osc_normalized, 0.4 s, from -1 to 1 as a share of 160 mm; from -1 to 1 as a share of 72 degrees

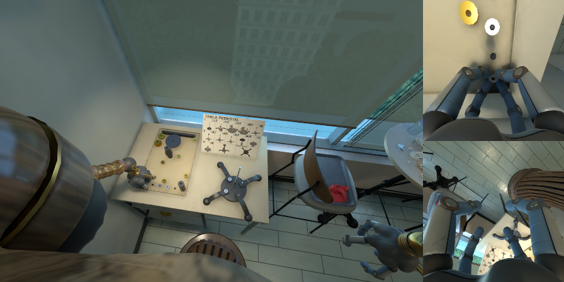R 304 -499 1284, 0 0 -100, 0 100 0, 80, tips 0 -50 179, 50 0 179, 0 50 179, -50 0 179. L 368 583 882, 1 0 -100, -61 -79 0, 19, tips 0 19 179, 19 0 179, -1 -20 179, -19 1 179. Base. Camera 100 22 2052, 52 17 -84, 31 -95 0

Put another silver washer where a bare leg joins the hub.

[0.000, 0.000, 0.000, 0.000, 0.000, 0.000, 0.19, 0.000, 0.000, 0.000, 0.000, 0.000, 0.000, 0.000, 0.000, 0.000, 0.000, 0.000, 0.000, 0.001, -0.012, 0.109, 0.000, 0.000, 0.000, 0.96, 0.000, 0.000, 0.000, 0.000, 0.000, 0.000, -0.006, -0.006, 0.001, 0.000, 0.000, 0.000, 0.000, 0.000, 0.000]
